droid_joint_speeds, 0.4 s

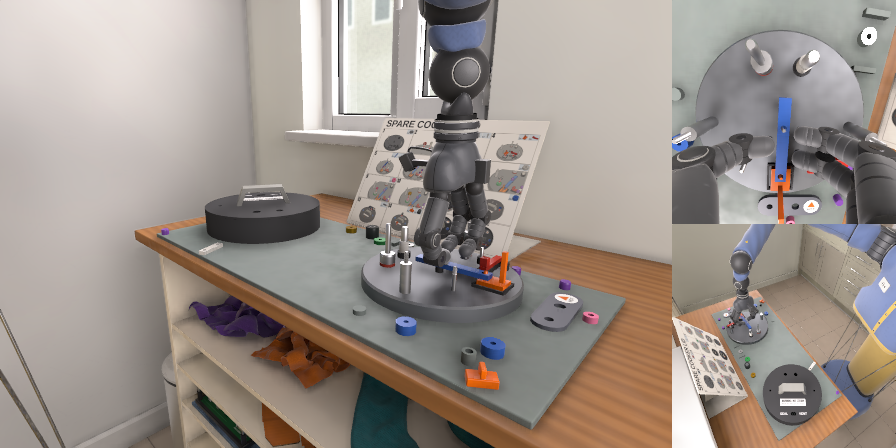R joints 106 40 -118 104 -68 6 131, 780 -251 56, 5 2 -100, 93 35 5, 20, tips 0 -22 158, 15 21 160, -15 21 160. Torso joints 717. Base. Camera 362 -701 278, 43 86 -27, 89 -45 -1

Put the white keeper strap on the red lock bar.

[0.20, -0.03, 0.03, 0.19, -0.08, 0.14, -0.22, 0.87, 0.000, 0.000, 0.000, 0.000, 0.000, 0.000, 0.000, 0.000, 0.000, 0.000, 0.000, 0.000, 0.000]
